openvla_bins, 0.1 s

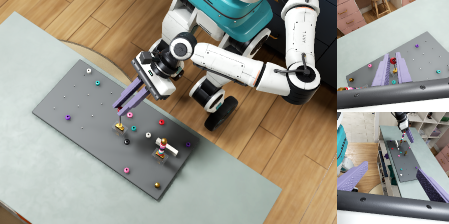R -238 -507 1238, 37 88 29, -79 46 -40, 128. L -132 -11 1249, -66 60 46, -53 -80 28, 16. Camera 1344, 11 -39 -91

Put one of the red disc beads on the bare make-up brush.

128 128 128 128 128 128 255 128 129 129 128 128 128 14
